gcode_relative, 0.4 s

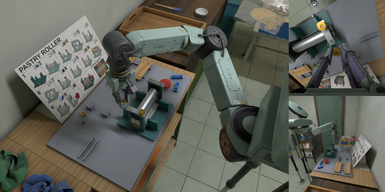R 649 18 203, 1 0 -100, 44 90 0, 21. Camera 345 428 845, 30 -56 -77, -88 -47 0

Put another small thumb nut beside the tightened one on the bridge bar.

G91 G1 X-21.0 Y-7.6 Z-10.2 A-0.2 B0.0 C15.1 S15.2
